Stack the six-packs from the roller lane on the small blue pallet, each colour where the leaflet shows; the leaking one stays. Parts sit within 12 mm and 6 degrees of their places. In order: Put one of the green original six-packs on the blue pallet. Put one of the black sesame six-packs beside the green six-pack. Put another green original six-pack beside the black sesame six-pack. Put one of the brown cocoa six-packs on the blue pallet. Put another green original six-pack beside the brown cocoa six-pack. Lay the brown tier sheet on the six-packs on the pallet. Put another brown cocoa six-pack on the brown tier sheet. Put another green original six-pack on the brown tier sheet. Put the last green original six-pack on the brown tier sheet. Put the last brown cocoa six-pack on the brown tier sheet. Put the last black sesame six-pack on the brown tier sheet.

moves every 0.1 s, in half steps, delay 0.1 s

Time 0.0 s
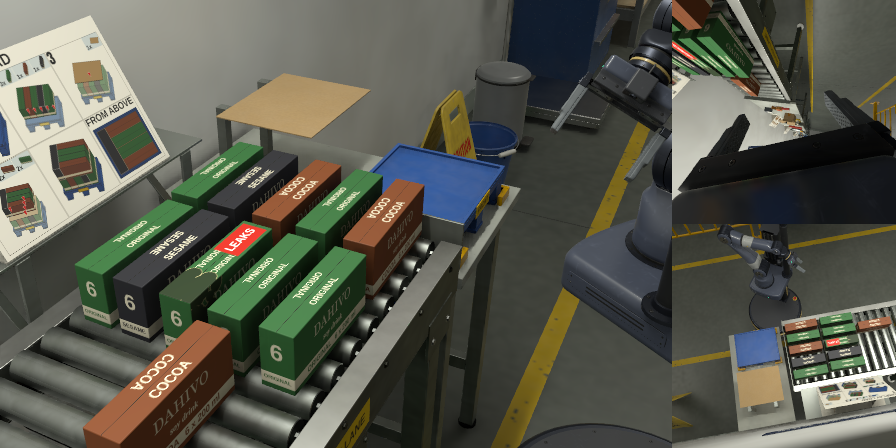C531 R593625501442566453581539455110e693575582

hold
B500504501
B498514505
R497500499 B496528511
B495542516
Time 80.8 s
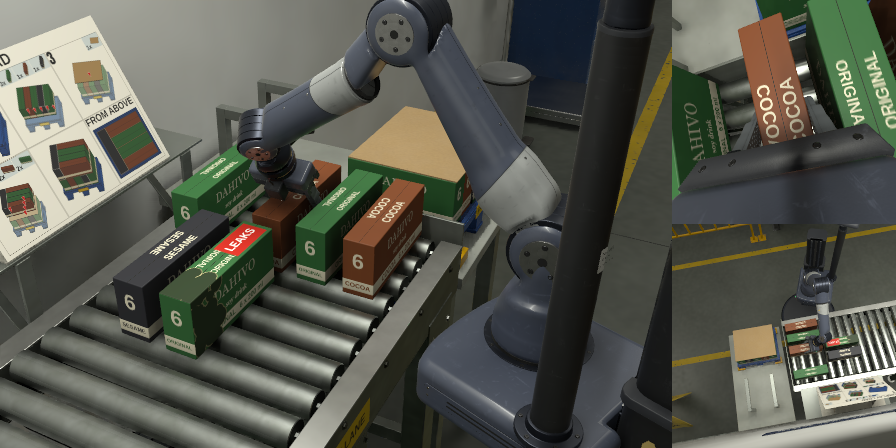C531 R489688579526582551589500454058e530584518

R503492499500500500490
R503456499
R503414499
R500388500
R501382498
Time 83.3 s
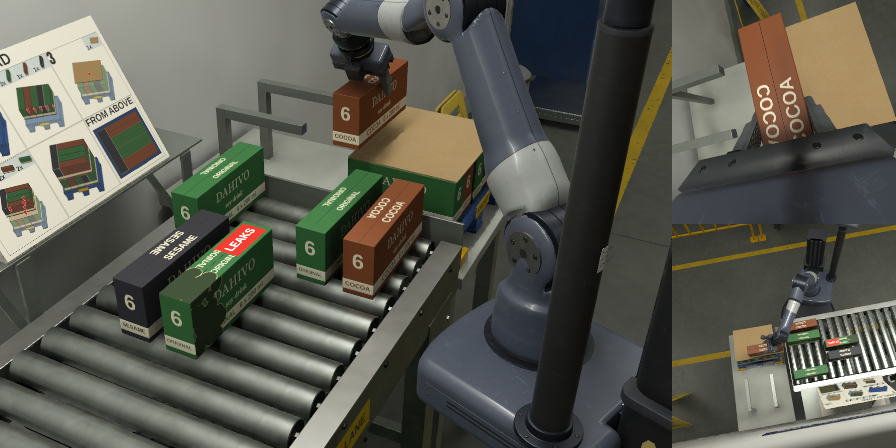C531 R525656642526582551589500454058e552583540

R552506586
R548516581
R537528561
R525536542
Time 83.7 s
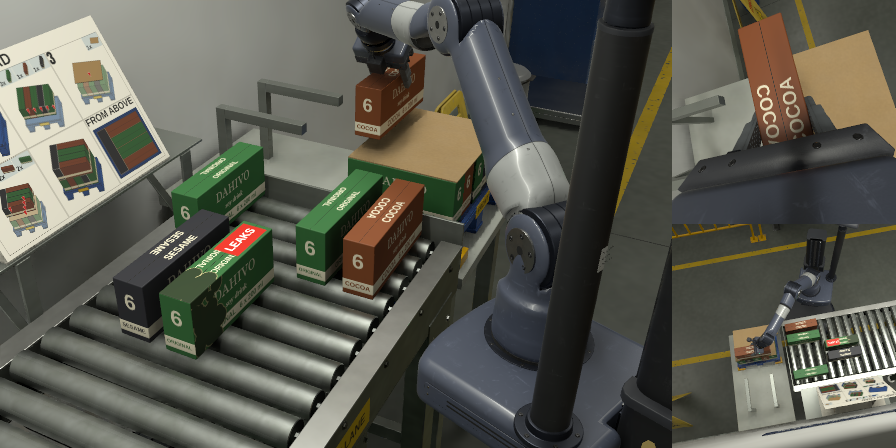C531 R536661660526582551589500454058e554593553

R513534520
R505524503
R500508496
R499498494
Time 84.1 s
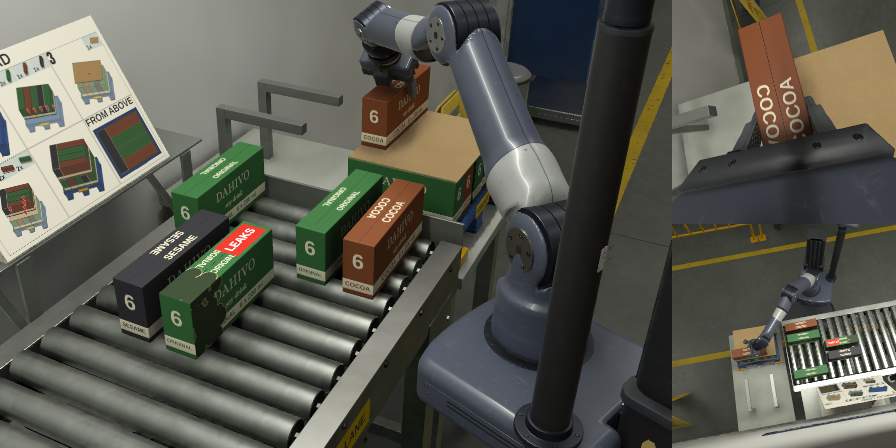C531 R539669665526582551589501454058e555599558

hold
hold
R499504497500500500510
R499504497500500500505
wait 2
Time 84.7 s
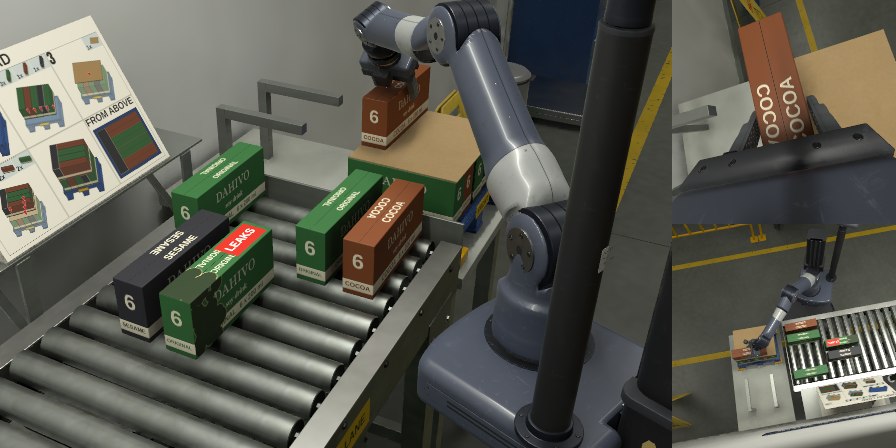C531 R539669665526582551589501454066e555600558

hold
hold
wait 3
R500498496
hold
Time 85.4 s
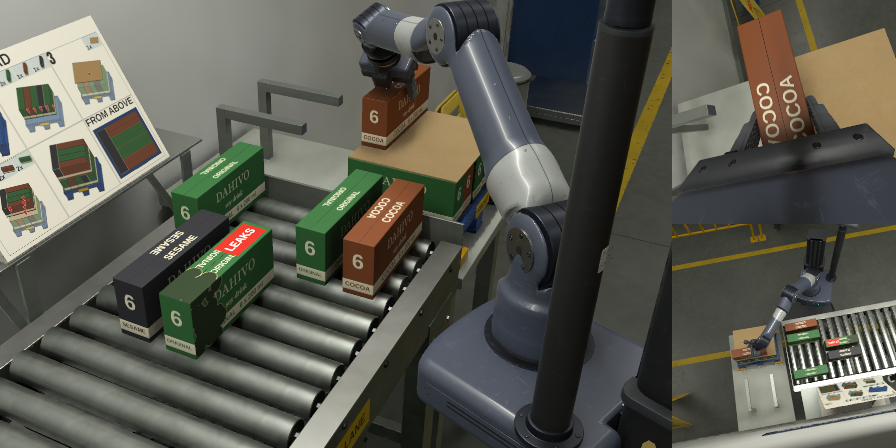C531 R539669665526582551589501454063e555600558

hold
hold
R503474499
R503448499
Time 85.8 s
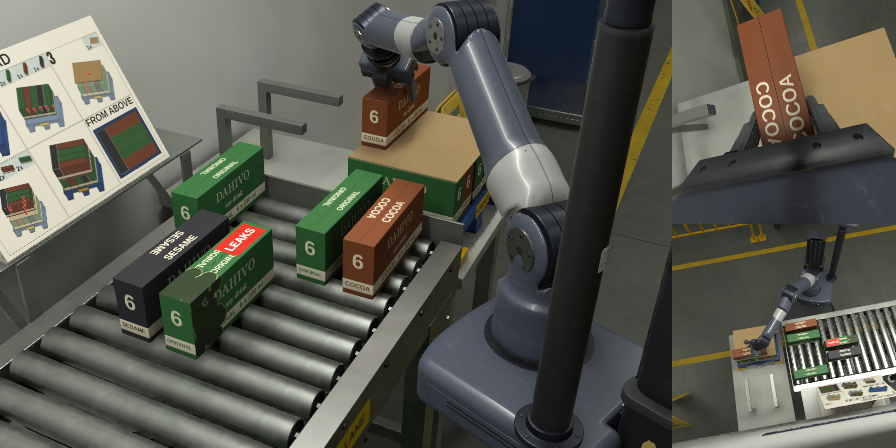C531 R539669664526582551589500454063e555600558

R504434498
R501432498
R486430489
R467438474500500500503
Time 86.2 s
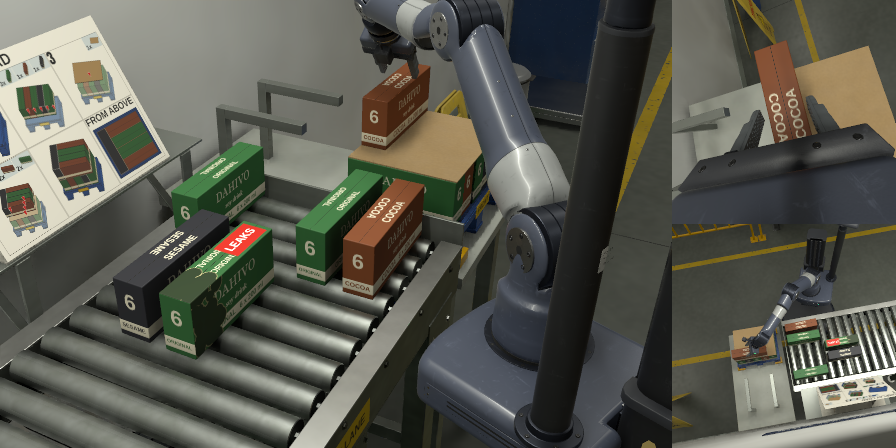C531 R539657665526582551589501454063e556597556

R444466454
R425492440500500500504
R414508433
R413510432
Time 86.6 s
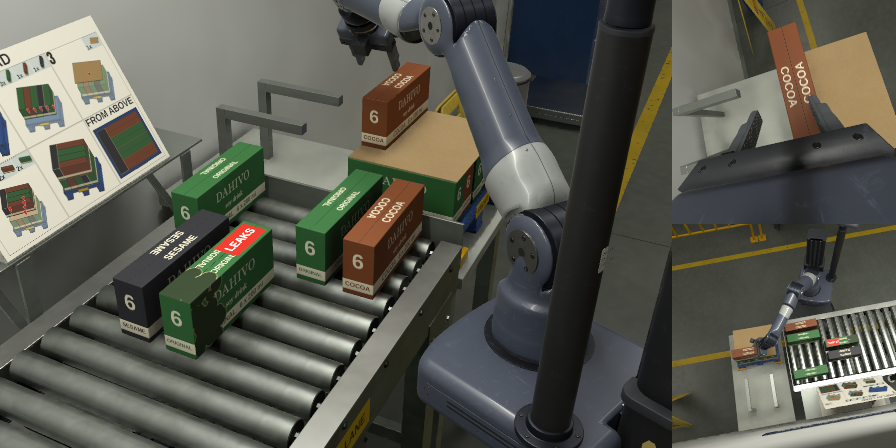C531 R527649656526582551589501454069e551593551

R416512434500498500500
R416512434500498500503
R416514434
R418516436
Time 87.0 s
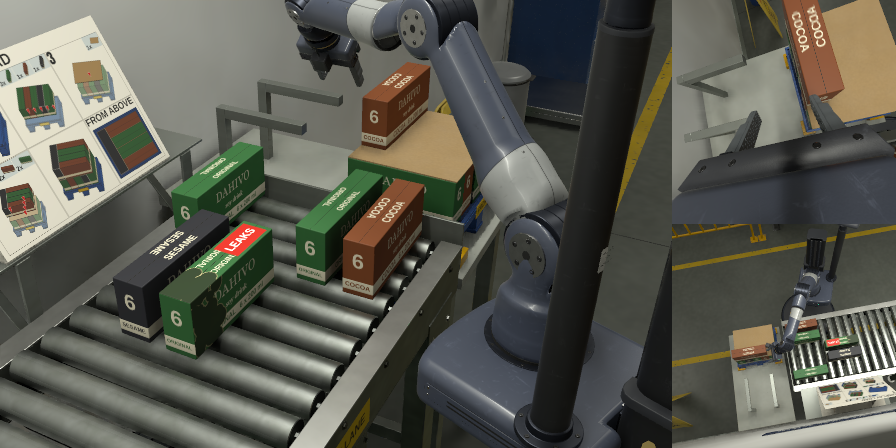C531 R508652642526582552589500455072e543591544

R418518436
R418520436
R418520436
R418518438500498500500
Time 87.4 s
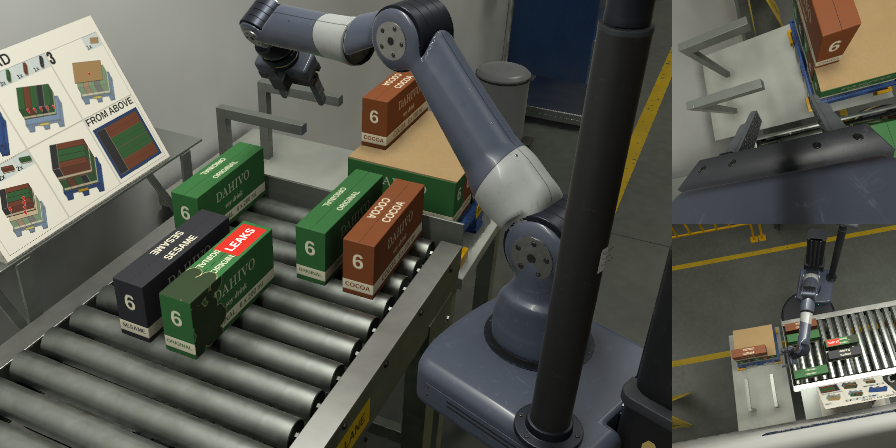C531 R486657626526582552589500455072e533594538

R416522434
R415522436
R418522438502500501500
R417524437
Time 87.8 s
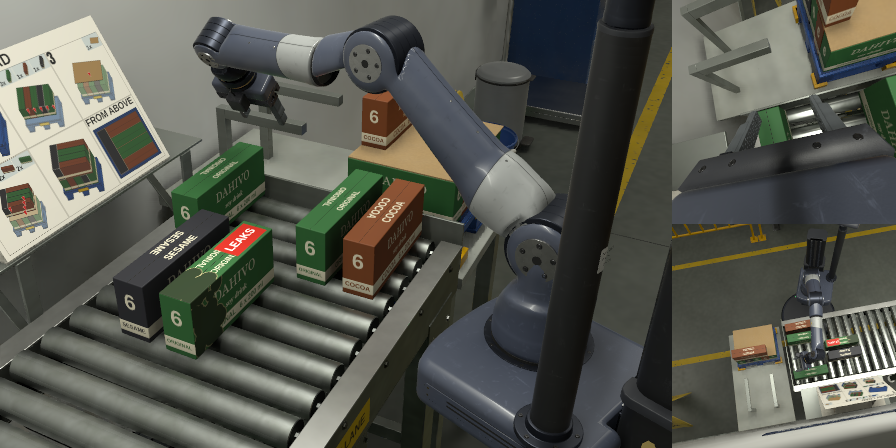C531 R468662612526581552589500455072e523600534

R418524436
R423522442501498498500
R456512465
R489504488
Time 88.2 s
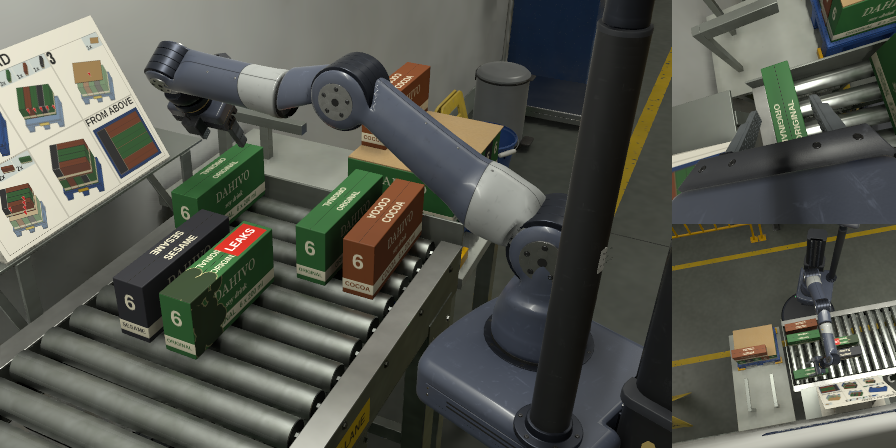C531 R450667599526581553590500456072e511612529

R504498500501500503500
hold
hold
hold
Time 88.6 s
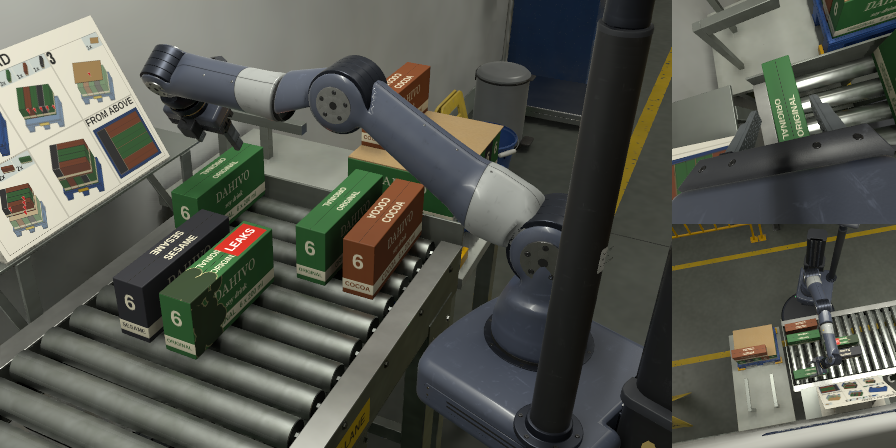C531 R450667598526581553590501456072e510613528

hold
R503496502
hold
R503498502
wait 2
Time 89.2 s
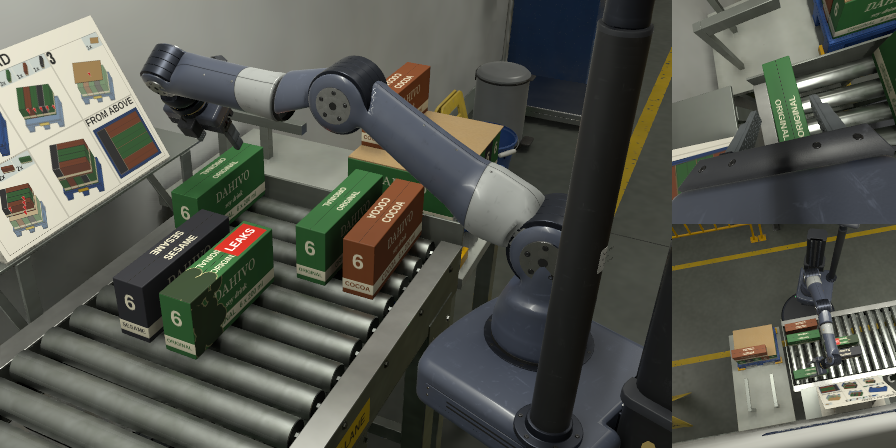C531 R450667599526581553590501456072e510613528

hold
R503532499
R502566501
R500584500
R501580498
